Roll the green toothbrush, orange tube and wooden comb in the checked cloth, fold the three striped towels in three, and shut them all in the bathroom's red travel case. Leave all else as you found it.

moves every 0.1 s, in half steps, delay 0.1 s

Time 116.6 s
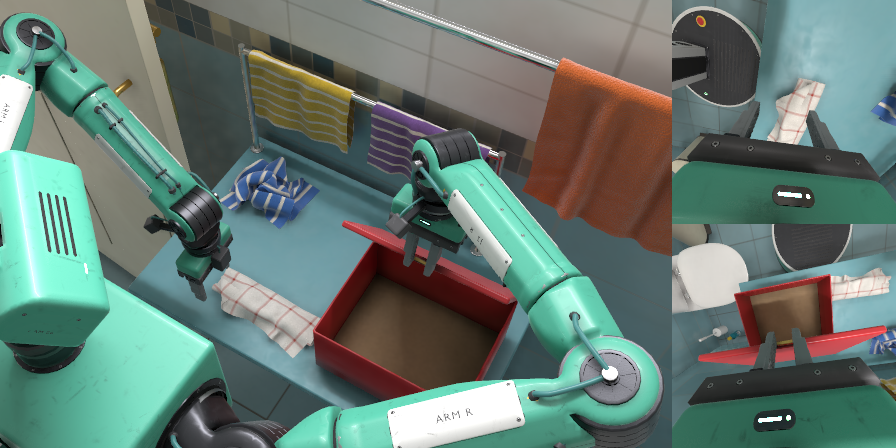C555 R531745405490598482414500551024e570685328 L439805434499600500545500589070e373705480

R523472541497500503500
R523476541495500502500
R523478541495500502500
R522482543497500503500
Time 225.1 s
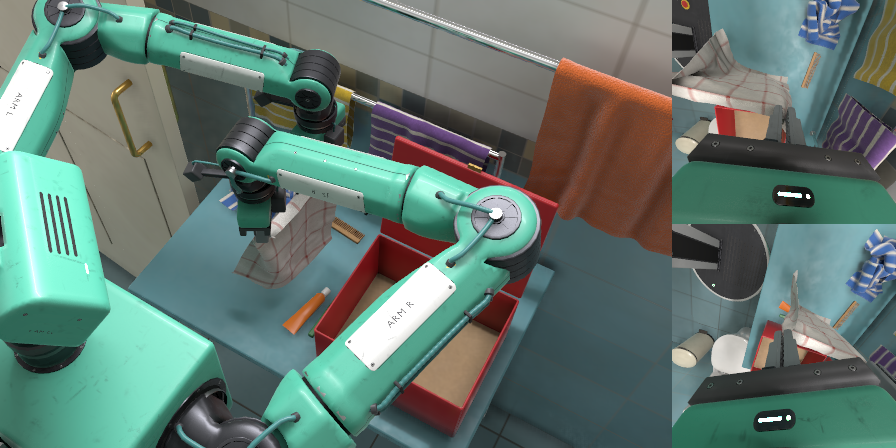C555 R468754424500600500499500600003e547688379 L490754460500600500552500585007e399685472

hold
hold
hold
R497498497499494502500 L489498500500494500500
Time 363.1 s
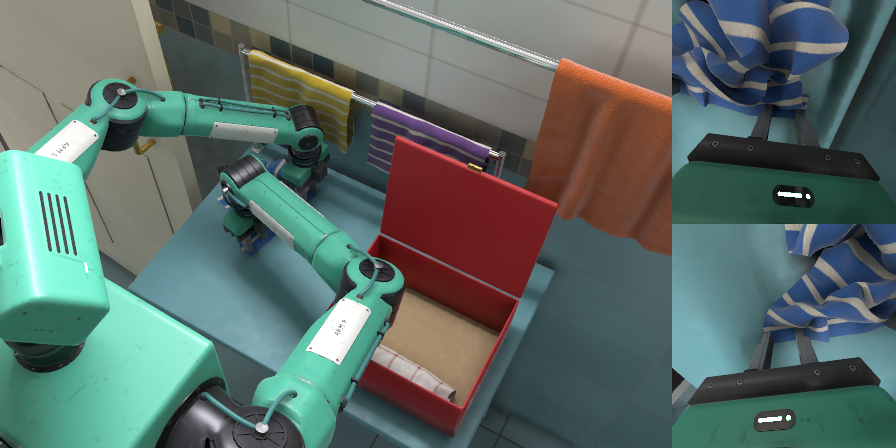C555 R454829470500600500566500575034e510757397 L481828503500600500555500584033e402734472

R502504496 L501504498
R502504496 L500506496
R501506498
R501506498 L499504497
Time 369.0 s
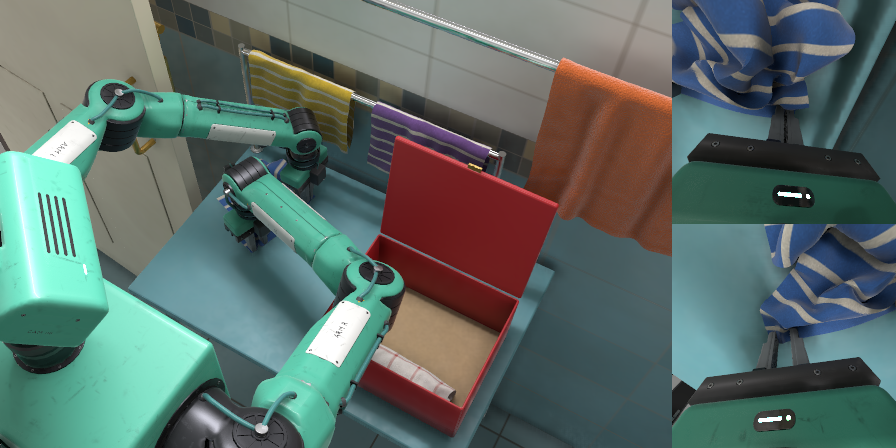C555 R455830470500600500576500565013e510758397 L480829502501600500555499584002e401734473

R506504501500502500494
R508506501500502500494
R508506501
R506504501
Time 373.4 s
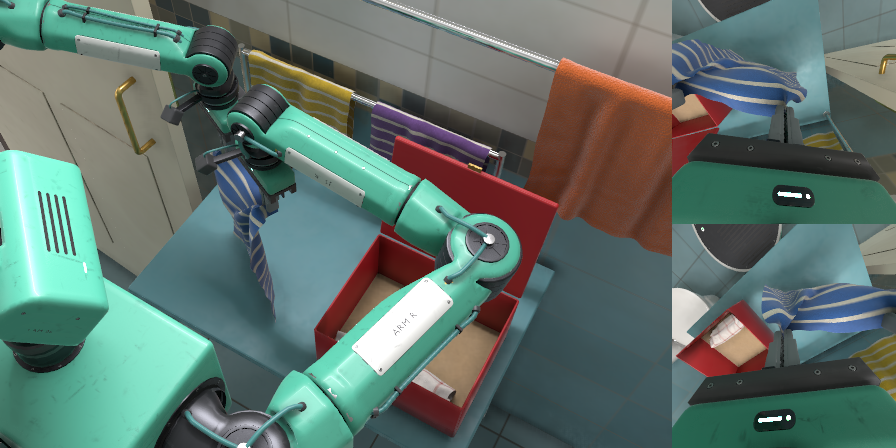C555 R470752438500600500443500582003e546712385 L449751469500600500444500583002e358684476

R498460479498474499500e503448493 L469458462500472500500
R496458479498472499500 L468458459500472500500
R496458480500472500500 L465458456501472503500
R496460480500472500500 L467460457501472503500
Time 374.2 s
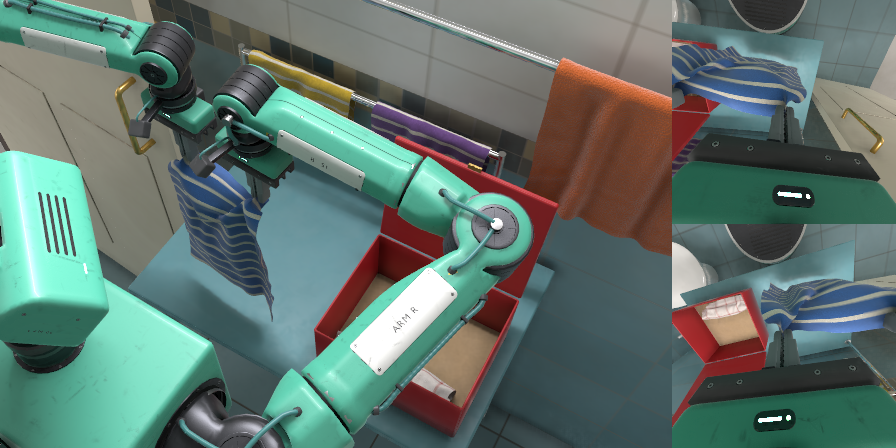C555 R468736431500600500417500556003e546696383 L437735452500600500417500556002e347674470

R502492495 L492492490
L497496497
hold
R502498496
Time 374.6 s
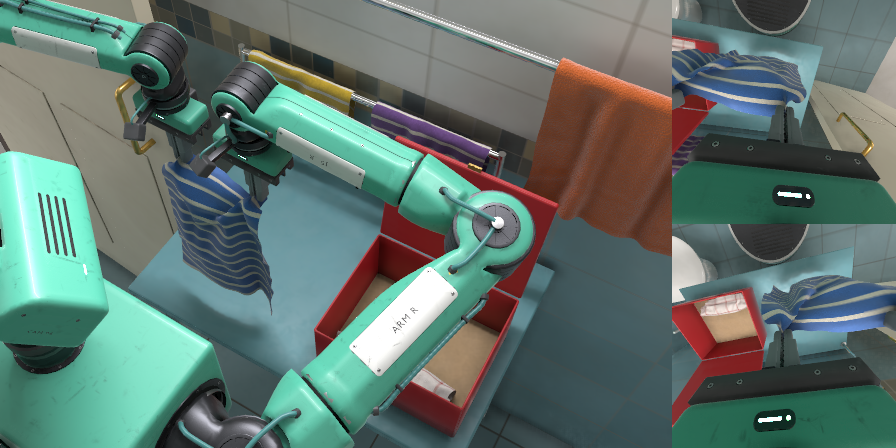C555 R468735431499600500415499553003e546694382 L436733450501600500415500553002e345673469

hold
hold
hold
hold
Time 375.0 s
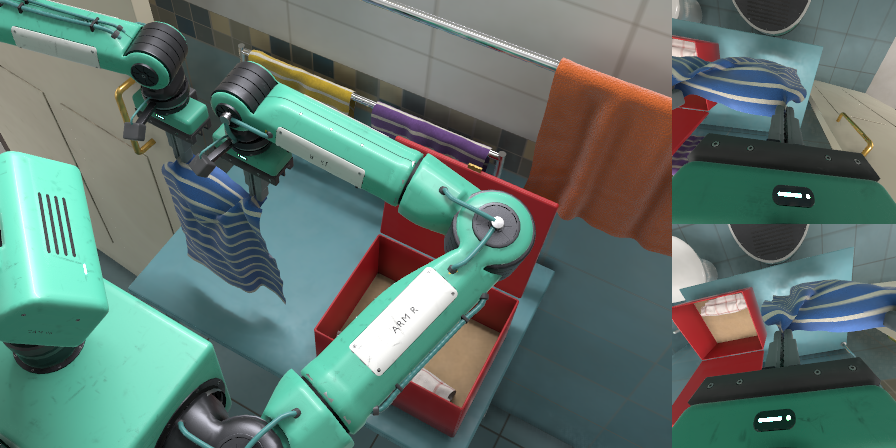C555 R468734431499600500415499553003e546694382 L436733450501600500415500553002e345673469

hold
hold
hold
hold
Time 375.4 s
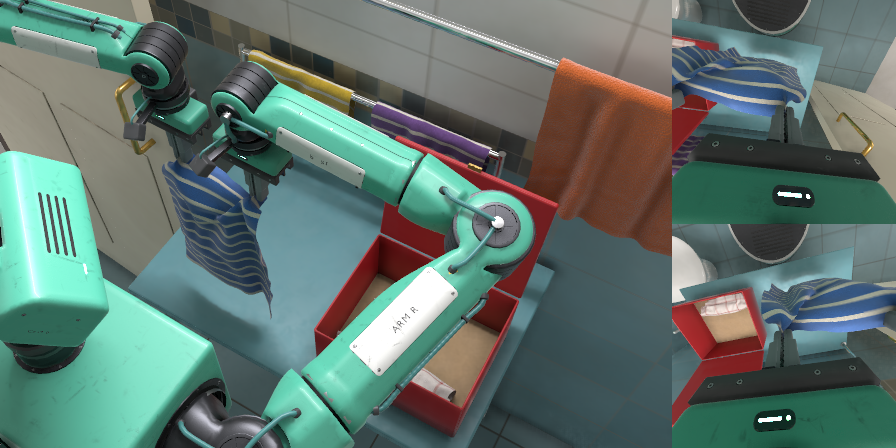C555 R468734431499600500415499553003e546694382 L436733450501600500415500553002e345673469

hold
hold
hold
hold
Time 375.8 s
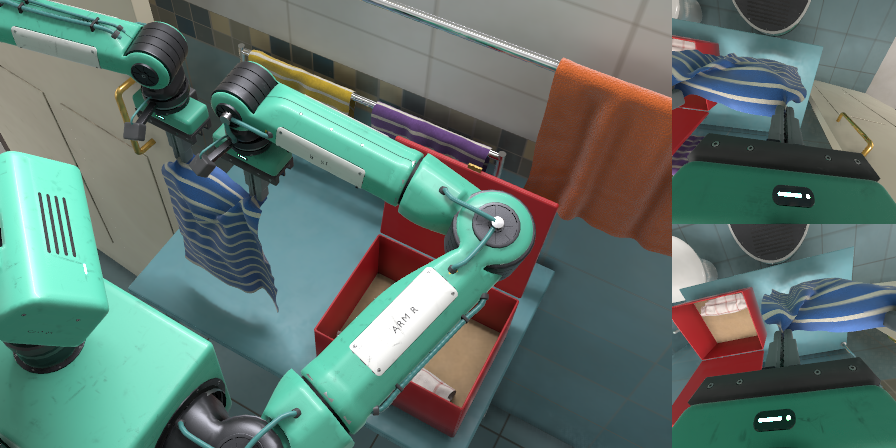C555 R468734431499600500415499553003e546694382 L436733450501600500415500553002e345673469

hold
hold
hold
hold
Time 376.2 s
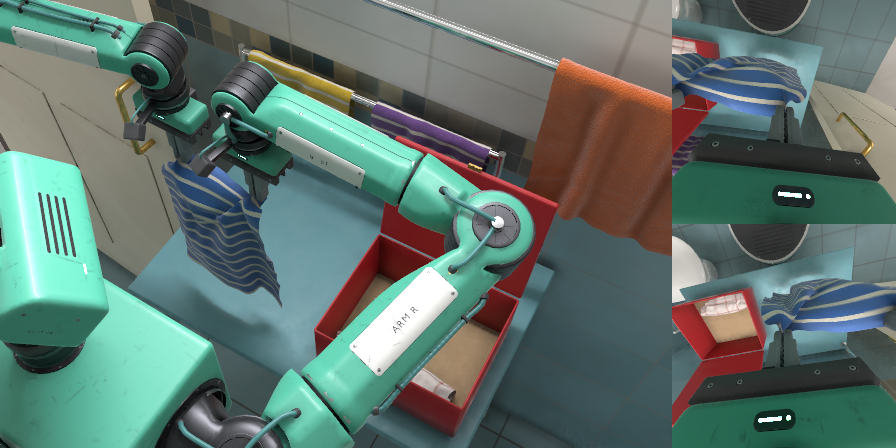C555 R468734431499600500415499553003e546694382 L436733450501600500415500553002e345673469

hold
hold
hold
hold
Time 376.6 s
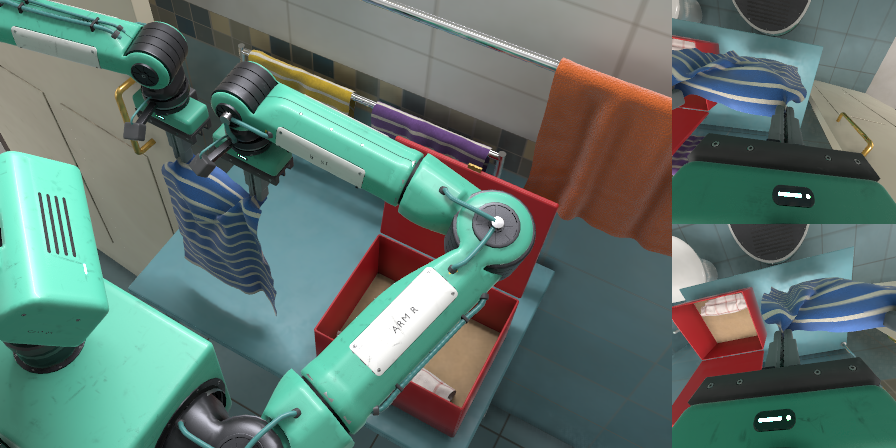C555 R468734431499600500415499553003e546694382 L436733450501600500415500553002e345673469

hold
hold
hold
hold
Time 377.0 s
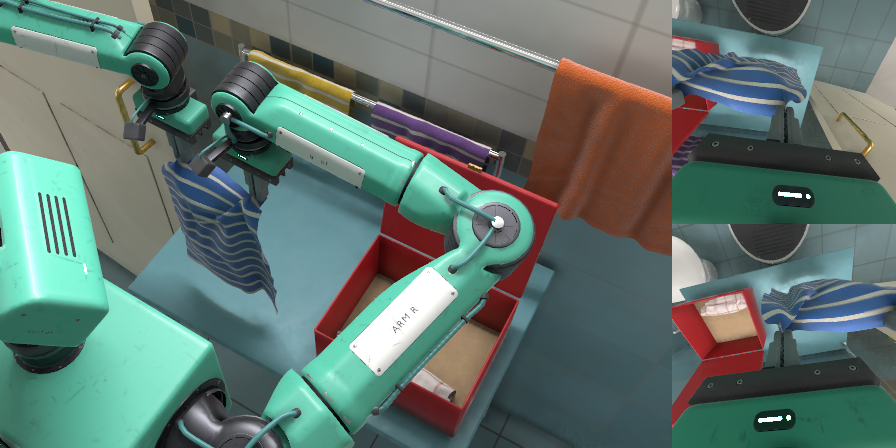C555 R468734431499600500415499553003e546694382 L436733450501600500415500553002e345673469

hold
hold
hold
hold
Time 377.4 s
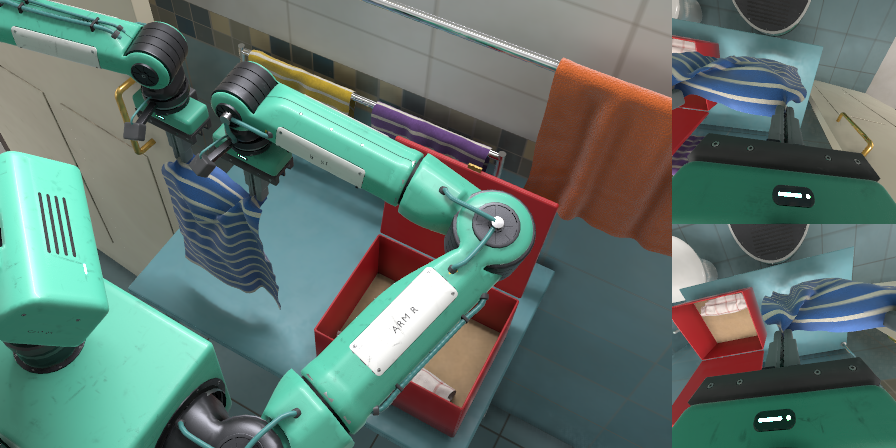C555 R468734431499600500415499553003e546694382 L436733450501600500415500553002e345673469

hold
hold
hold
hold
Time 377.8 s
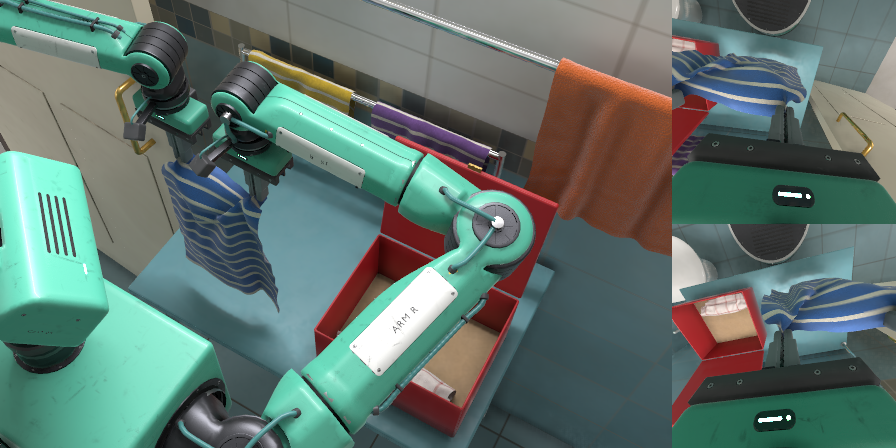C555 R468734431499600500415499553003e546694382 L436733450501600500415500553002e345673469

hold
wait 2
R493498481 L489500486499500502500
R483498466498500499500 L478498470
R474498451496500498500 L469496457498500504500e485492493
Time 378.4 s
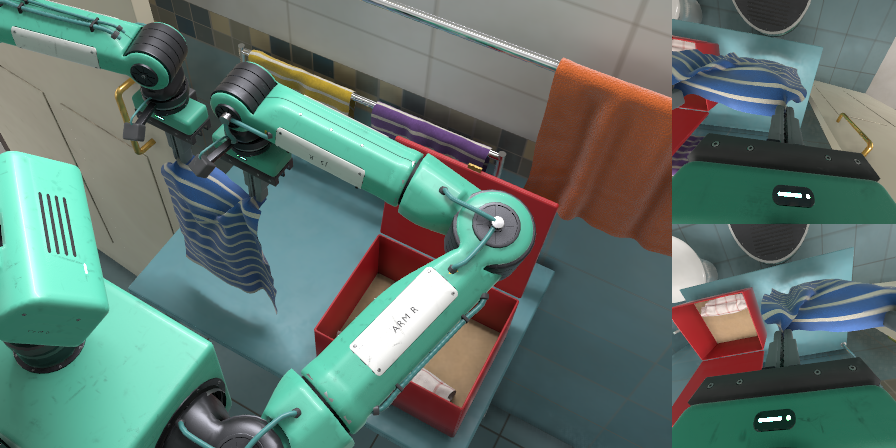C555 R467734430499600500415499553003e546694382 L435734449500600500415500553002e345673469

R468498444494498499500 L464498449498498505500
R469500442 L465500447496500505500
R472504446493500501500 L468504450496500505500
R471520447491500505500 L468520450492500507500
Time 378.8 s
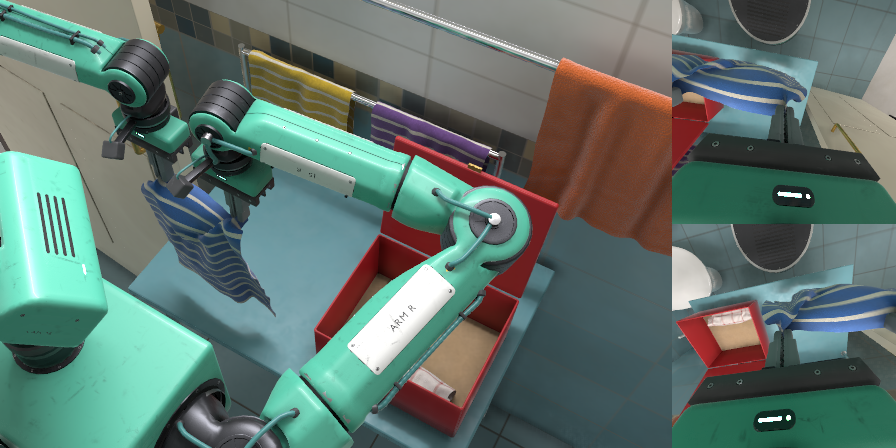C555 R460734419499600498415500552003e545693383 L428733439499600498415500552002e341672468

R473538448489500506500 L469538453490500508500
R482552461 L476550465e506516507
R491558476495500502500 L486556478496500505500
R498564486 L492562490
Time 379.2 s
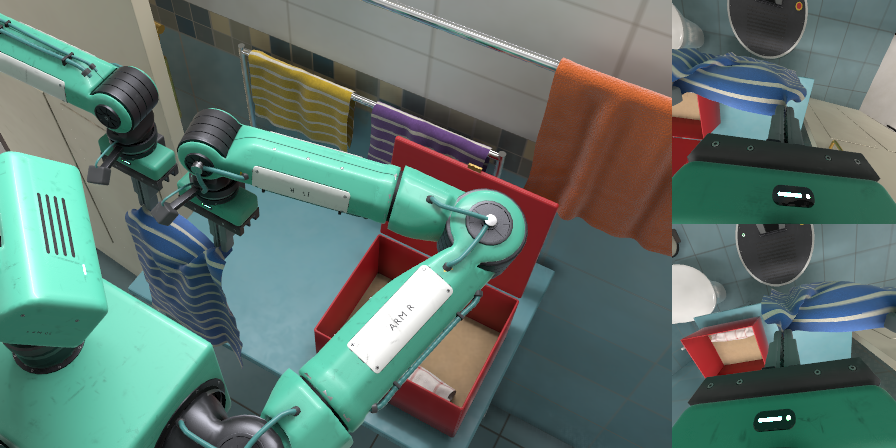C555 R455741410495600493415500553003e545697385 L423741430495600492414500552002e340674469

R502566495 L497566497502502501500
R505568498502498496500e504530500 L497568501
R503570497e502532501 L497570501504500500500e518528515
R503566497503500497500 L497566501505500498500e516524514
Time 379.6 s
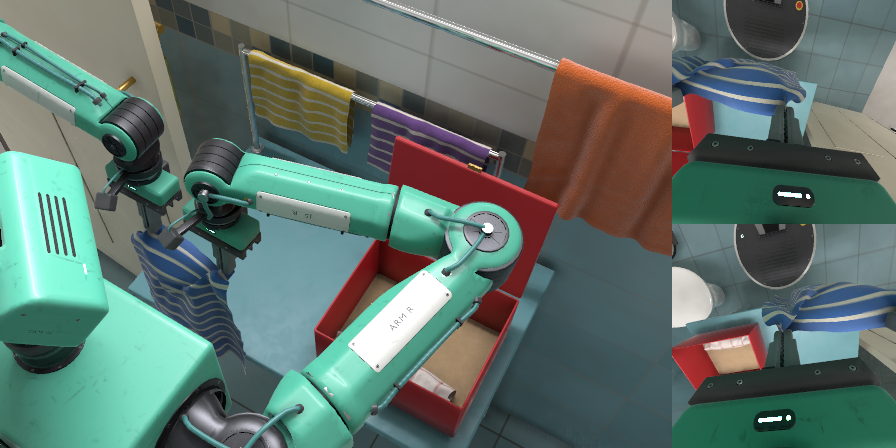C555 R454756409495600492415500553003e545705385 L422755429495600492415500552002e343680472

R507562499504500495500 L500562504505502498500
R513558506505498494500 L504558511507500499500
R515554516507498494500 L509554519510500498500
R522552525508500493500 L515552529511500496500
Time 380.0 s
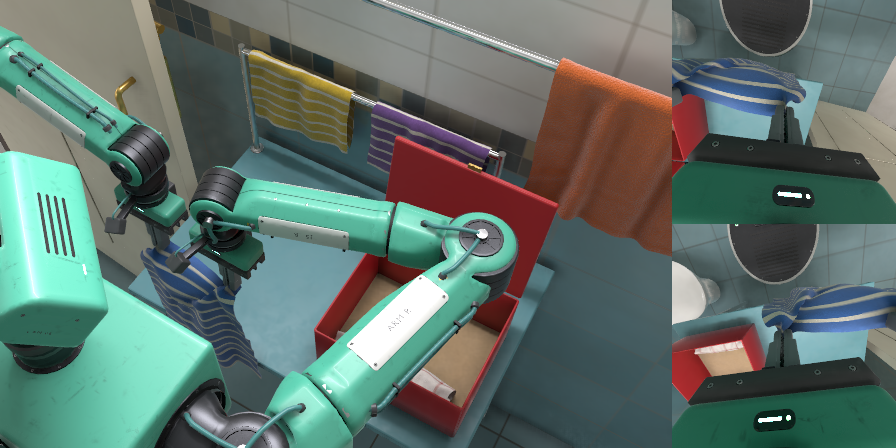C555 R455769410497600495415500552003e545712386 L423768430497600495415500552002e347686475

R527550532510500492500 L519550535511502496500
R530548540510500492500 L522548543513502495500
R533546543510500492500 L526546549514500493500e516520507
R536546547510500492500 L527546552513500495500e518518508
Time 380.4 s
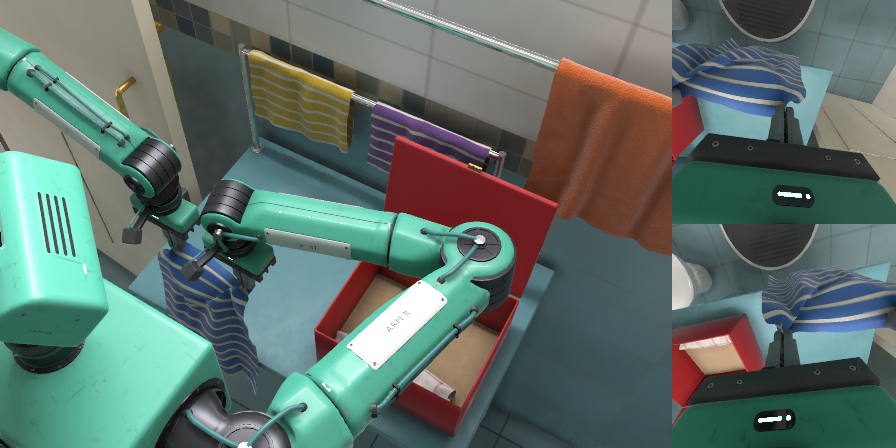C555 R460780418502600502415500553003e546717385 L427779437501600502415500552002e350692477

R537544550512498492500 L529544553513500495500e518522508
R536542547510498492500 L528544550511500496500e518524508
R533540543508500493500 L526542549511500496500e516522507
R532540541508500493500 L524540548511500496500e519522506
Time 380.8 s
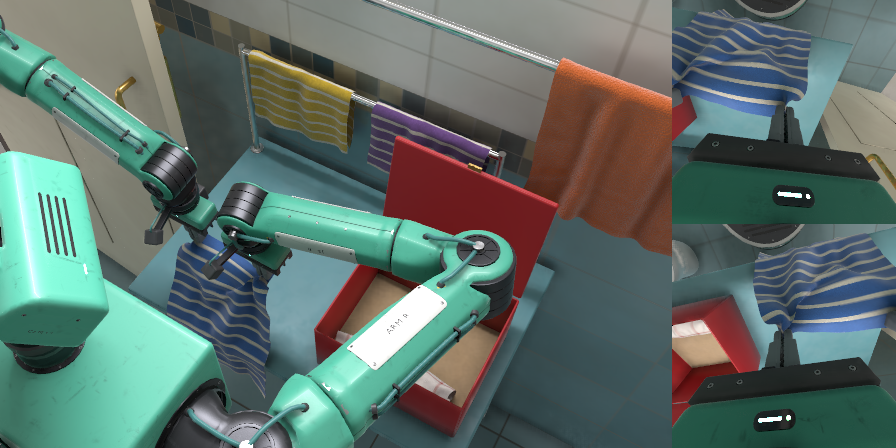C555 R467789429506599510415500552003e546720384 L434789448506599509415500552002e354696478

R534538542508500493500 L523538546510500498500e519524506
R535538544507500494500 L525538546510500498500e519522506
R535538544507500494500 L524538548510500498500e524522504
R535536544507500494500 L526536549508500497500e520520505
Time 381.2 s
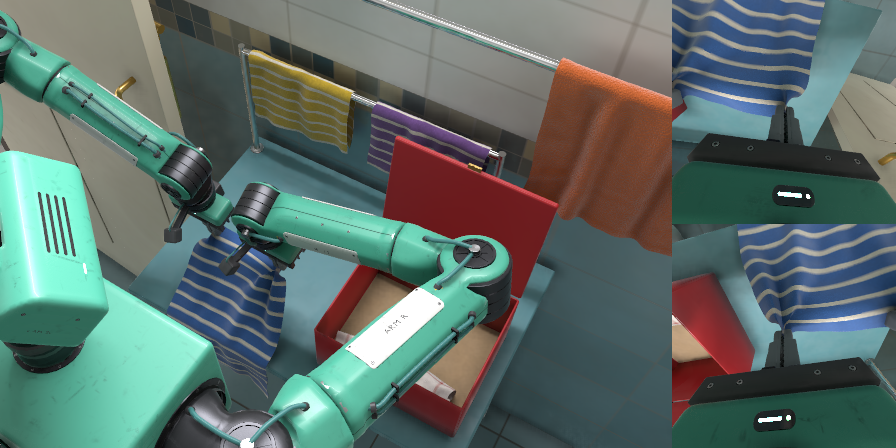C555 R473798438510598515415500552003e546724384 L440797458510598515415500552002e358701479

R535534544507500494500 L525536551508500497500e523522504
R534534546507500494500 L525536551508500497500e523520504
R536534547505500494500 L527534552507500499500
R538534548504500495500 L527534552507500499500
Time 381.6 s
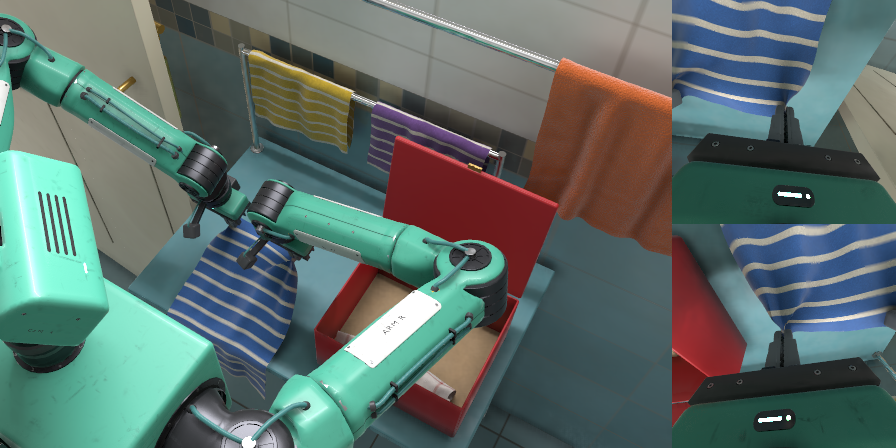C555 R479805449512597520415500552003e545727385 L447804469513597520415501552002e362705480

R537530550504500495500 L526532554
R536530547 L526530554504500500500
R536530547 L526530554
R538528548 L527530552e535518500
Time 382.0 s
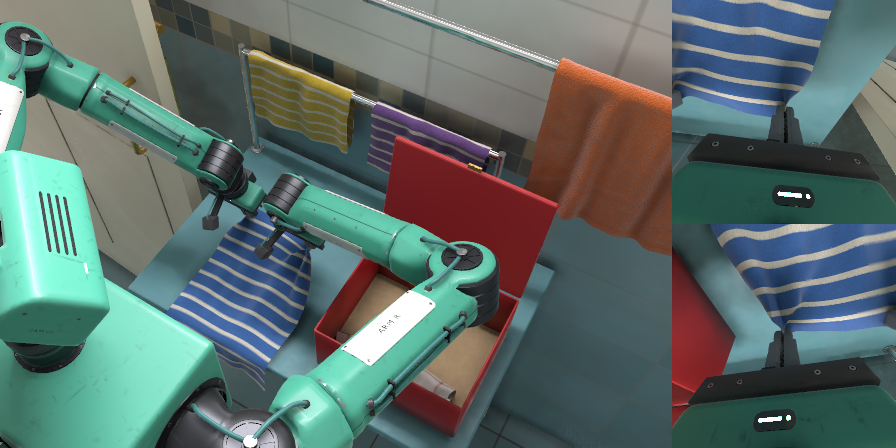C555 R486812460514596523415500552003e543730386 L453811480514596522415501552002e367710481

R538526548 L526526554e538516499
R540524549 L527526552
R539524550501500498500 L526526554
R539524550 L528524554
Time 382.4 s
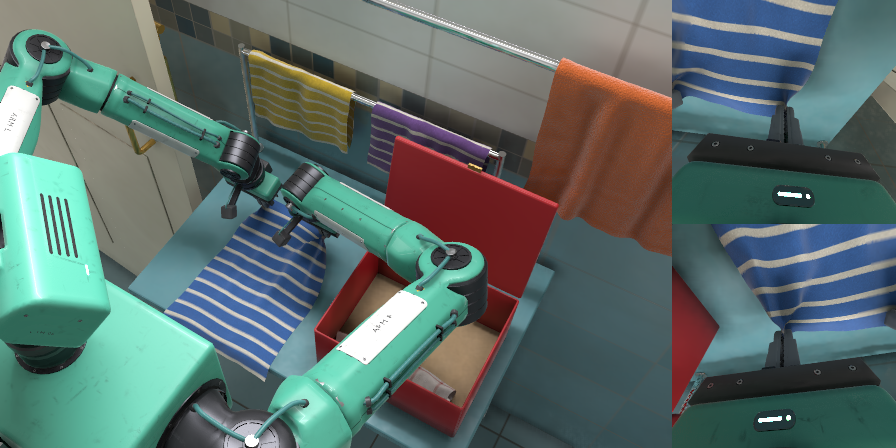C555 R493818471514596523415500552003e539734389 L460817491514596523415501552002e374714480

R538526548 L526526554
R533524543 L524524548e538524493
R530520536 L519522541e538520493
R525514527 L514516533e529518493
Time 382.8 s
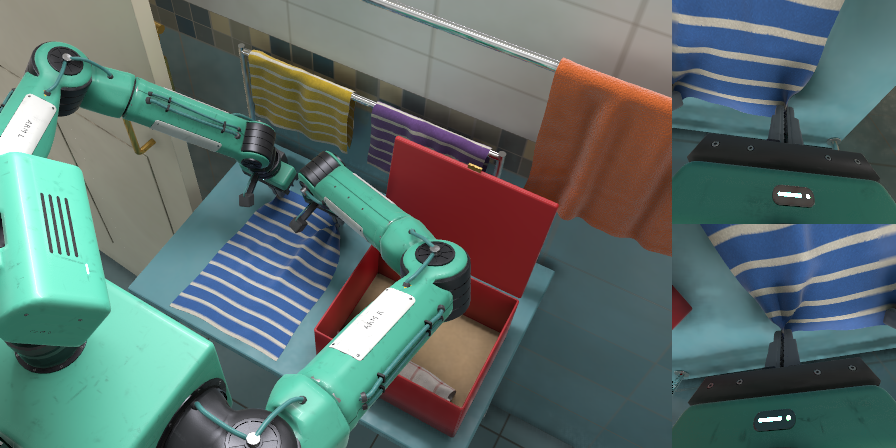C555 R499823482514596522415500552003e533737392 L467823502514596522415501552002e381720480

R519512515 L508514521e518522495
R512506508 L501506513
hold
L495498502
